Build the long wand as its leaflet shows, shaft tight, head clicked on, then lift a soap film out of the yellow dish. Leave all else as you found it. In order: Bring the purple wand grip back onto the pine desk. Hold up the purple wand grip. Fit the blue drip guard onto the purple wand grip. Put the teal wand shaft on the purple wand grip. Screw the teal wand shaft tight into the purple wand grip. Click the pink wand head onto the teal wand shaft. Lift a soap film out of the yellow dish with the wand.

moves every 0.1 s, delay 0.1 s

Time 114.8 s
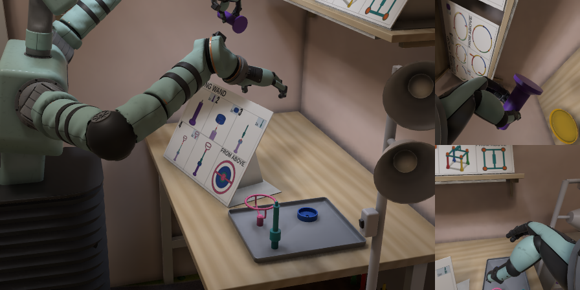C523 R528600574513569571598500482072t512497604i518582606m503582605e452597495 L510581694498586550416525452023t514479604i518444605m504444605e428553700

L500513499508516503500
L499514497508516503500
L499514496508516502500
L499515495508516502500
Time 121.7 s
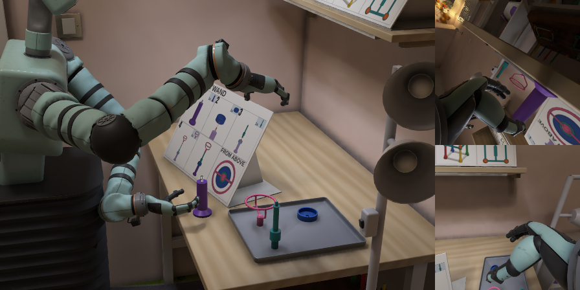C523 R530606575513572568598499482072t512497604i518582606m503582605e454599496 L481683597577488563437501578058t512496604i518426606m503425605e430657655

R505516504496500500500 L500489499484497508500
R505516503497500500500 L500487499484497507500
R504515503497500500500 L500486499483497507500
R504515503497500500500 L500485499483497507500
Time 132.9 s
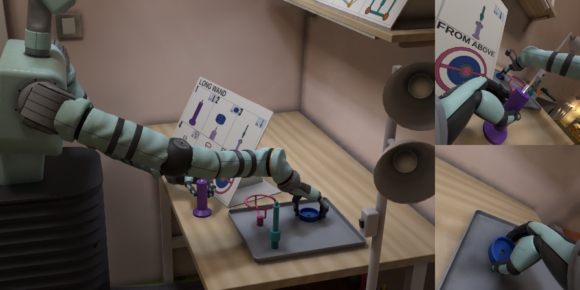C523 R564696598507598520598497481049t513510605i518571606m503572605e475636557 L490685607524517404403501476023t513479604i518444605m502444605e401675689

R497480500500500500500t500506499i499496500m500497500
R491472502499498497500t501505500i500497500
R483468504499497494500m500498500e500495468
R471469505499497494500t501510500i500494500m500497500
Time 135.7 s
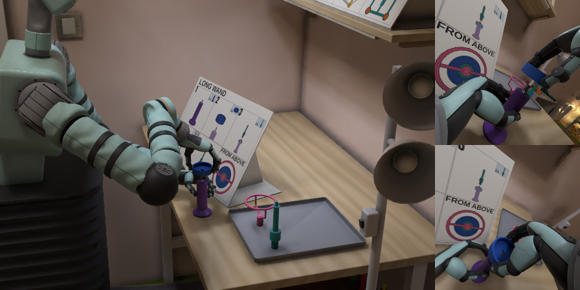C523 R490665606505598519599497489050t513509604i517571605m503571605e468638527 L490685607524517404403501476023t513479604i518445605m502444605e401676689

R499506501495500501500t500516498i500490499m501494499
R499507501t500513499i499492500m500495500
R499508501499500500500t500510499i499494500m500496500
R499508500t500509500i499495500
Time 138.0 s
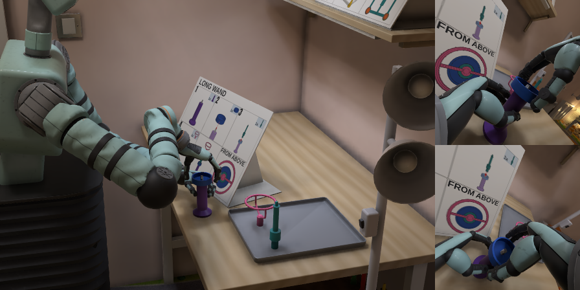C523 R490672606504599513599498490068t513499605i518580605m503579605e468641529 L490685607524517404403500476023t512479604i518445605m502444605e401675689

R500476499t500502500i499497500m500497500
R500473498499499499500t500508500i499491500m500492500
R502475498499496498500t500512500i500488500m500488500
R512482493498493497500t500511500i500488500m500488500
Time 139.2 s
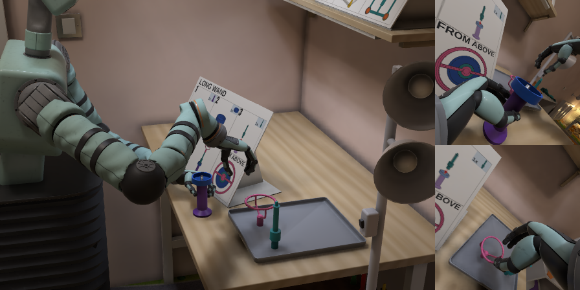C523 R517659586509599506598490518029t513519604i518560605m503562605e462628509 L490685607524517404403500476023t512479604i518445605m502444605e401675690

R531492464498492502500
R529492463498491503500t500495501
R527494464497490503500
R520500473497491503500
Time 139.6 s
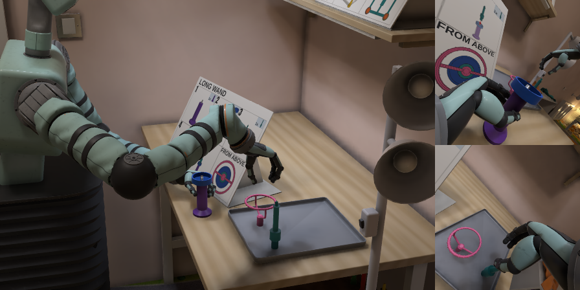C523 R531656569505600503595495530033t512517604i518562605m503562605e459621503 L490685607524517404403500476023t512479604i518445605m502444605e401675690

R511506485498493503500
R504505494499496502500
hold
hold
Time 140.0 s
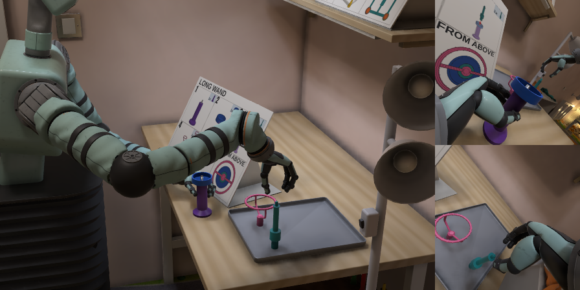C523 R537658561500600501592500540034t513516604i518563605m503563605e459620503 L490685607524517404403500476023t512479604i518445605m502444605e401675690

hold
R500511501499500500500
R500524501
R500527501
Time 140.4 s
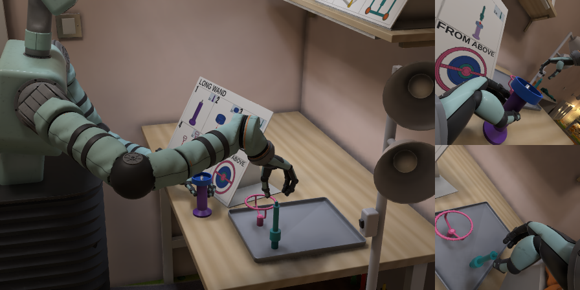C523 R537662561500600500591500540034t513516604i518563605m503563605e459621504 L490685607524517404403500476023t512479604i518445605m502444605e401675690

R500524501 Lt502456474i499530485
R499519501
R499514500
R499507501
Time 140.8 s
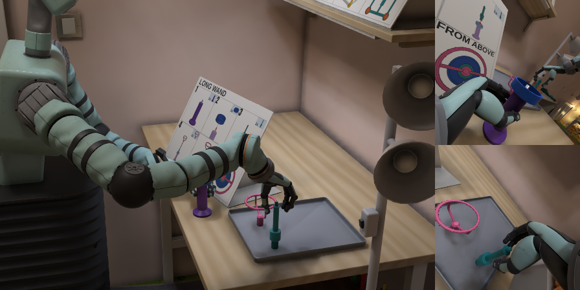C523 R537672561500600500591500540034t513516604i518563605m503563605e459627505 L490684607524517404403500476023t512479604i517445605m502444605e401675690

hold
hold
Rt500504500i500498500m500498500
Rt500506500i500496500m500496500
Rm500496500
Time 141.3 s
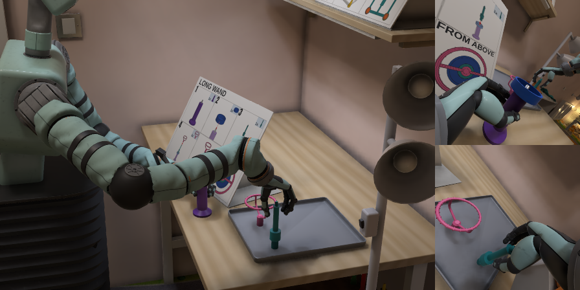C523 R537673561500600500591500540032t513517604i518562605m503562605e458628505 L490684607524517404403500476023t512479604i517445605m502444605e401675690

Rt500505500i500496500m500496500
Rt500504500i500496500m500496500
Rt500504500i500496500m500496500
Rt500504500i500496500m500496500
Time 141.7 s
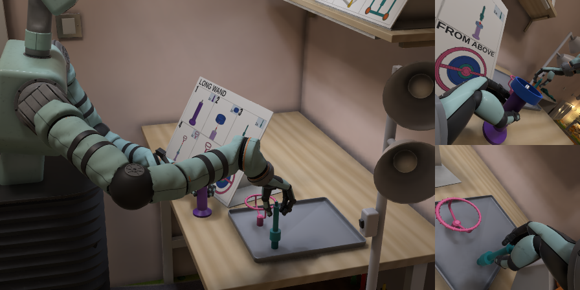C523 R537673561500600500591500540021t513523604i518557605m503557605e458628505 L490684607524517404403500476023t512479604i517445605m502444605e401675690

Rt500504500i500496500m500496500
Rt500504500i500496500m500496500
Rt500504500i500496500m500496500
Rt500504500i500496500m500496500
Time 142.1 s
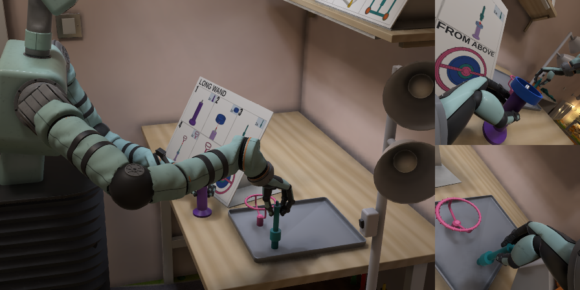C523 R537673561500600500591500540011t513528605i518552605m503552605e458628505 L490684607524517404403500476023t512479604i517445605m502444605e401675690

Rt500501500m500495500
Rt500499500i500501500m500495500
Rt500505498i500498499m500500499
Rt501512496i500495498m500500499
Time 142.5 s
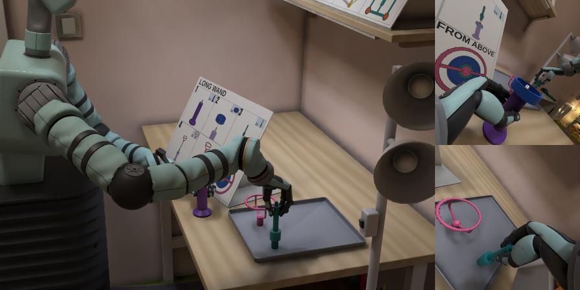C523 R537673561500600500591500540009t513527605i518551605m503548606e458628505 L490684607524517404403500476023t512479604i517445605m502444605e401675690

Rt501513496i500494498
Rt500510497m501497499
Ri499494498
hold
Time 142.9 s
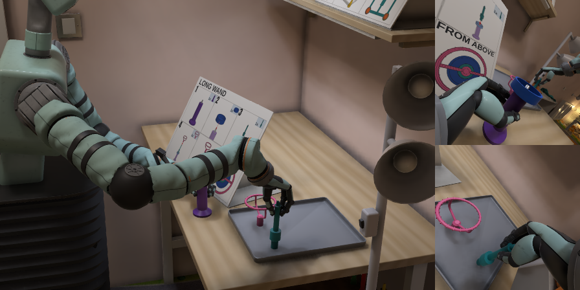C523 R537673561500600500591500540007t513531604i518550605m503550605e458628505 L490684607524517404403500476023t512479604i517445605m502444605e401675690

Rm500496498
hold
R499497500
R499488500t501509497i500493498
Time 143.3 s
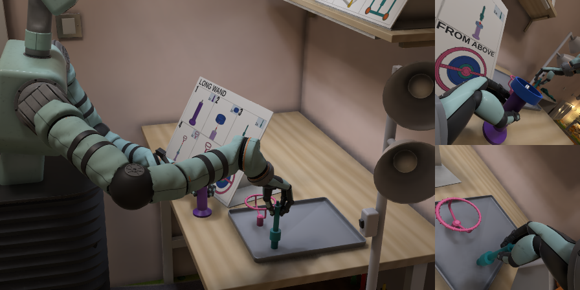C523 R537673561500600500591500540007t513531604i518550605m503549605e458628505 L490684607524517404403500476023t512479604i517445605m502444605e401675690

R499480501500499500500
R498479502500493499500t501510497
R496482503500488498500i499493498
R493484505500485498500
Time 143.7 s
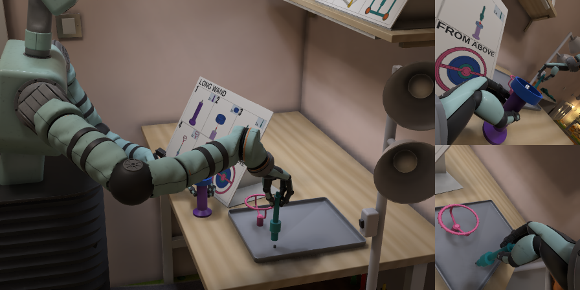C523 R537666561501600500588499547006t513531604i519550605m503549605e459625504 L490684607524517404403500476023t512479604i517445605m502444605e401675690

R491485508500482499500
R488484510500481499500t501511496m500496498
R485484512499481499500t501512496i499492497m500495498
R482485513499481499500
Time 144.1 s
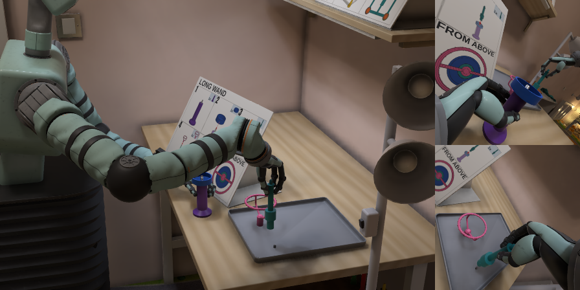C523 R532660565504600500572497569006t513531604i518550605m503549605e458622502 L490684607524517404403500476023t511479604i517445605m502444605e401675690

R481485515500482499500
R480485517500482499500
R479486518499481499500
R478486518499481500500
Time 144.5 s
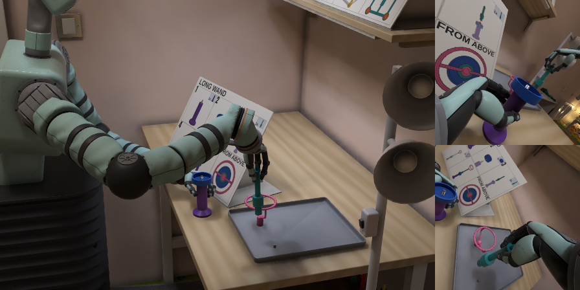C523 R524654571506600500550497587006t513531604i518549605m503549605e458621502 L490684607524517404403500476023t512479604i517445605m502444605e401675690

R478486519499481500500
R478486520499481500500
R478486521499481500500
R478488521499482501500
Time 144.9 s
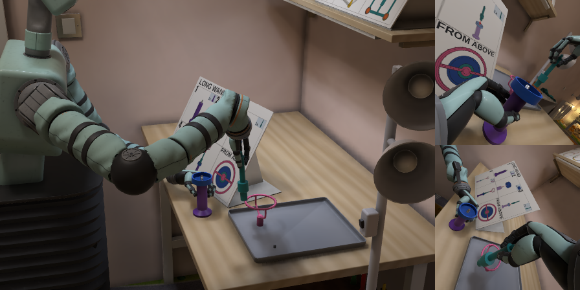C523 R514648580507600500522498597006t513531604i518549605m503549605e460619503 L490684607524517404403500476023t512479604i517445605m502444605e401675690

R479488521499482501500
R480488520499481501500
R480489519499481501500t501510497i499493498m501496499
R482491519499481501500t501512496i499492497m501496498
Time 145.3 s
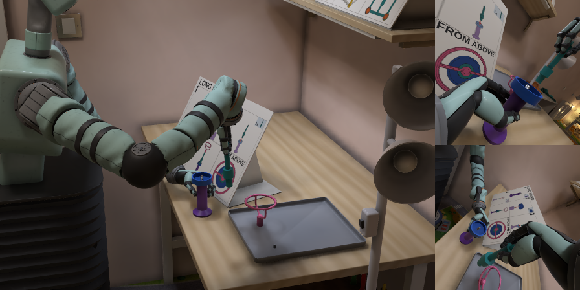C523 R505643588506600500493500600006t513531604i518549605m503549605e464618508 L490684607524517404403500476023t512479604i517445605m502444605e401675689

R483492519499481501500t500508498i500494498m501497499
R484492517499482501500
R486493516499482501500t500509497
R487494515499482501500i499495498m500497498
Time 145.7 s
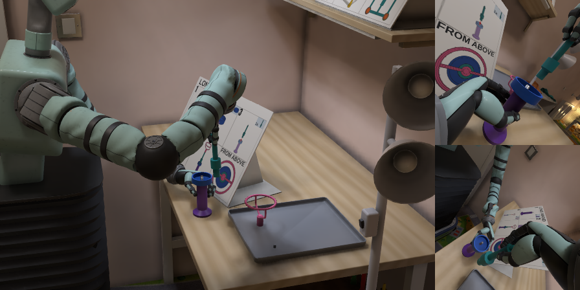C523 R498640596505600500465502594007t513530605i518549605m504549605e470617515 L490684607524517404403500476023t511479604i517445605m502444605e401676689

R488496514499481501500
R490498512499481502500
R491499511500482502500
R492500510500482501500
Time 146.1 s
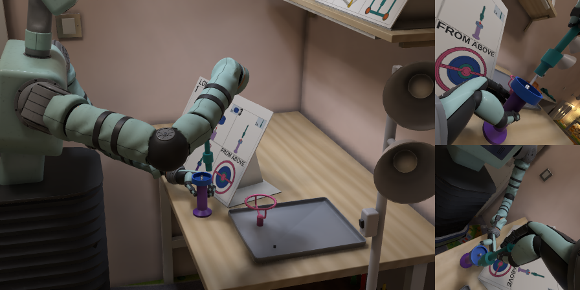C523 R493639602503600500440502580007t513530604i518550605m503549605e474616524 L490684607524517404403500476023t511479604i517445605m502444605e401676689

R493502508499482501500t501510497i500493498
R495504506499482502500
R497505505500482502500
R498505503500486501500t501511496i499493497m500495498
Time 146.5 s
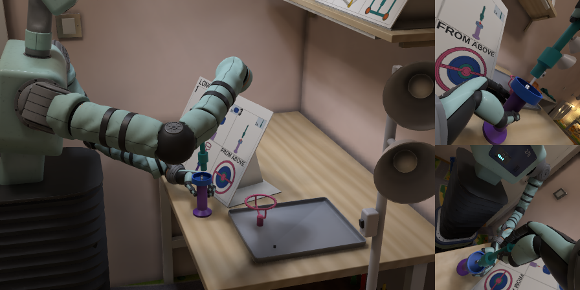C523 R490641605500600500420500559006t513531604i518549605m503549605e478616532 L490684607524517404403500476023t511479604i517445605m502444605e401676689

R498504501500490500500t501509497m500496499
Rt501508498i499495498
R499499501500499500500
hold
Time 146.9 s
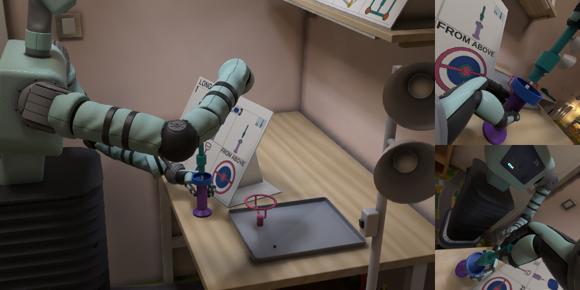C523 R490643606500600500413500549007t513530605i518549605m503549605e479616535 L490684607524517404403500476023t511479604i517445605m502444605e401676689

R500499500t501509497
hold
R500502498
R501505497
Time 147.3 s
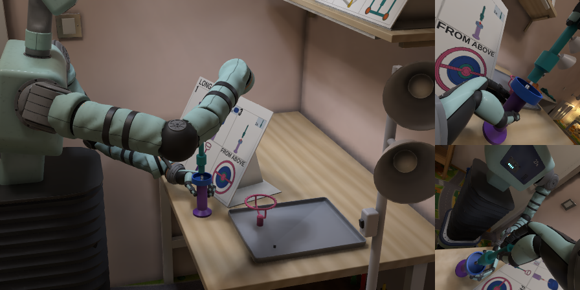C523 R490643606500600500413500549006t513530605i518550605m503549605e479616535 L490684607524517404403500476023t511479604i517445605m502444605e401676689

hold
hold
hold
R499502500
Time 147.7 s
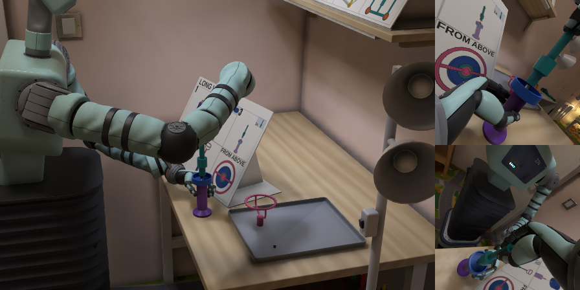C523 R491644605500600500413500549006t513530605i518550605m503549605e478617535 L490684607524517404403500476023t511479604i517445605m502444605e401676689

R498505501
R499506501
R500507501
Rt500510497i500493498m501496498
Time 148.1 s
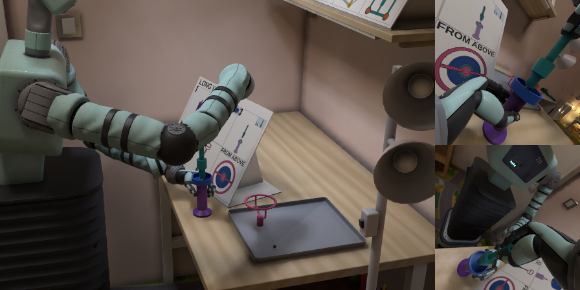C523 R490646605500600500413500549006t514530604i518549605m503549605e478618535 L490684607524517404403500476023t511479604i517444605m502444605e401675689

Rt499511496
Rt499512496m501495498
hold
R499502500
R499504500t498511496
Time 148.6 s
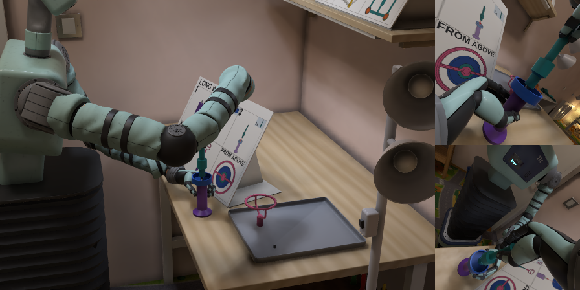C523 R490647605500600500413500549005t514531604i518548605m503549605e478619535 L490684607524517404403500476023t511479604i517444605m502444605e401675689

R499506500
R499508500
R499509499501500500500
hold
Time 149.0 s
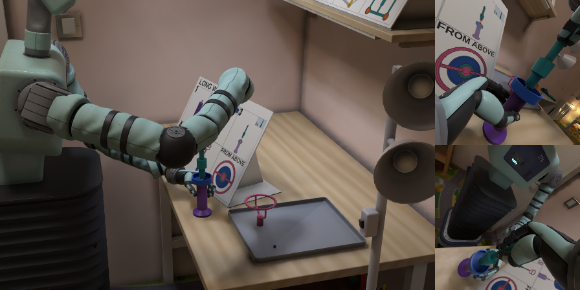C523 R490649605500600501413500549003t514532604i518545604m503550605e478620535 L490684607524517404403500476023t511479604i517444605m502444605e401675689

R500502499i499499499m500492496
hold
hold
R499505500501500499500
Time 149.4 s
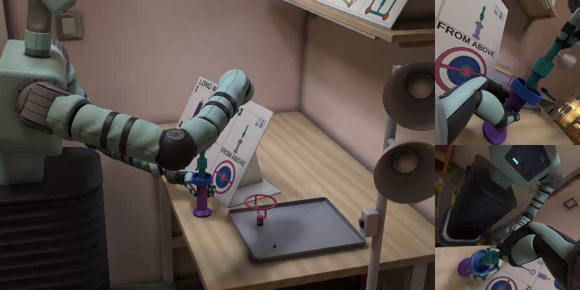C523 R490649605500600502413499549002t514532604i517545603m503550605e477621534 L490684607524517404403500476023t511479604i517444605m502444605e401675689

R499507500
R499507499502500500500
R499506498502500500500t500510496i500498499m501496499
R499502498502500499500t501506498i500497499
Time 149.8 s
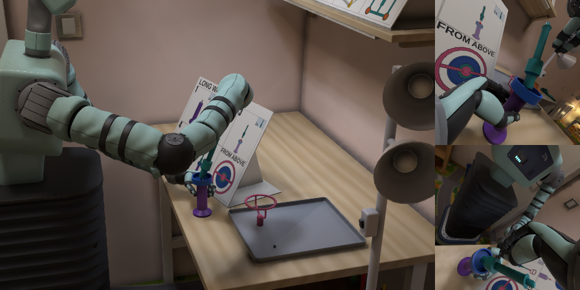C523 R490652605501600504413499549000t513537602i517546603m503544602e477623533 L490684607524517404403500476023t511479604i517445605m502444605e401676689

Rt501506498i500496499
Rt500498502i501501502m500500502
hold
Rt500499502i500498501m500498502
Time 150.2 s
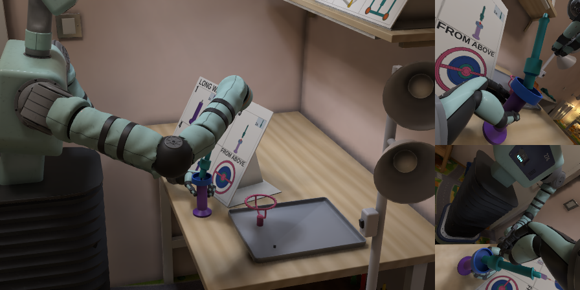C523 R490652604502600506413499549000t513536603i518547605m503545604e476624532 L490684607524517404403500476023t511479604i517445605m502444605e401676690

Rt500501501i500496500m500497501
R499498502499502500500t500491500i500505500m500507500
R498495503497506501500t500486500i500512500m500514500
R497492505496510501500t500482500i500517500m500516500
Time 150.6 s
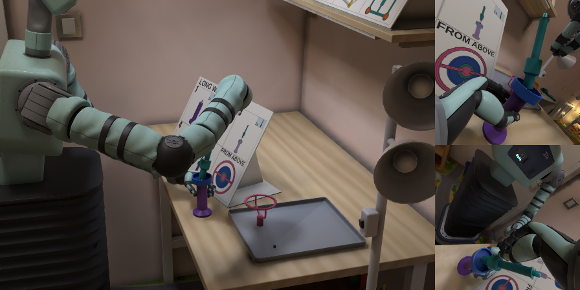C523 R490652605502600504414499551003t513532605i518547605m503547605e476624532 L490684607524517404403500476023t511479604i517445605m502444605e401676690

R498489507496514501500m500513500e501496502
R499487508495516502500m500507500e502494503
R500486508494516503500e504490504
R502485509494516503500
